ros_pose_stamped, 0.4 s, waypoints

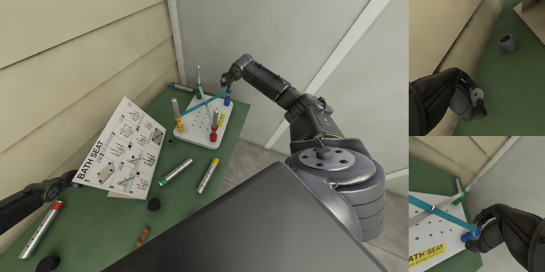R 614 -448 246, 2 -6 -100, 99 -17 3, 37, tips 13 14 105, 20 64 106, 5 64 105, -9 34 55, -18 33 50. L 587 394 26, 0 1 -100, -100 7 0, 11, tips 14 -22 91, 14 -55 91, 5 -37 54, -8 -34 48, -18 -33 44. Base. Camera 117 -36 711, 49 -28 -82, -49 -87 0
right_pose: {position: {x: 0.6140, y: -0.4484, z: 0.2464}, orientation: {x: 0.763, y: 0.645, z: -0.011, w: 0.031}}
right_gripper: {position: 0.0367}
right_thumb: {thumb_x: 0.0130, thumb_y: 0.0145, thumb_z: 0.1048}
right_index: {index_x: 0.0200, index_y: 0.0639, index_z: 0.1056}
right_middle: {middle_x: 0.0055, middle_y: 0.0637, middle_z: 0.1048}
right_ring: {ring_x: -0.0085, ring_y: 0.0336, ring_z: 0.0553}
right_little: {little_x: -0.0176, little_y: 0.0331, little_z: 0.0497}
left_pose: {position: {x: 0.5870, y: 0.3941, z: 0.0264}, orientation: {x: -0.684, y: 0.730, z: 0.001, w: 0.004}}
left_gripper: {position: 0.0112}
left_thumb: {thumb_x: 0.0139, thumb_y: -0.0221, thumb_z: 0.0906}
left_index: {index_x: 0.0145, index_y: -0.0552, index_z: 0.0913}
left_middle: {middle_x: 0.0053, middle_y: -0.0366, middle_z: 0.0540}
left_ring: {ring_x: -0.0079, ring_y: -0.0337, ring_z: 0.0485}
left_little: {little_x: -0.0178, little_y: -0.0333, little_z: 0.0441}
base: {forward: 0.0000, left: 0.0000, turn_left: 0.000}

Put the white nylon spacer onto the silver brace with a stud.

right_pose: {position: {x: 0.6138, y: -0.4482, z: 0.2465}, orientation: {x: 0.763, y: 0.645, z: -0.011, w: 0.030}}
right_gripper: {position: 0.0368}
right_thumb: {thumb_x: 0.0128, thumb_y: 0.0144, thumb_z: 0.1047}
right_index: {index_x: 0.0199, index_y: 0.0634, index_z: 0.1048}
right_middle: {middle_x: 0.0055, middle_y: 0.0641, middle_z: 0.1049}
right_ring: {ring_x: -0.0086, ring_y: 0.0339, ring_z: 0.0545}
right_little: {little_x: -0.0174, little_y: 0.0331, little_z: 0.0498}
left_pose: {position: {x: 0.5865, y: 0.3935, z: 0.0460}, orientation: {x: -0.684, y: 0.730, z: 0.001, w: 0.003}}
left_gripper: {position: 0.0000}
left_thumb: {thumb_x: 0.0150, thumb_y: -0.0256, thumb_z: 0.0892}
left_index: {index_x: 0.0156, index_y: -0.0507, index_z: 0.0900}
left_middle: {middle_x: 0.0053, middle_y: -0.0375, middle_z: 0.0530}
left_ring: {ring_x: -0.0089, ring_y: -0.0347, ring_z: 0.0474}
left_little: {little_x: -0.0179, little_y: -0.0343, little_z: 0.0431}
base: {forward: 0.0001, left: 0.0001, turn_left: 0.000}
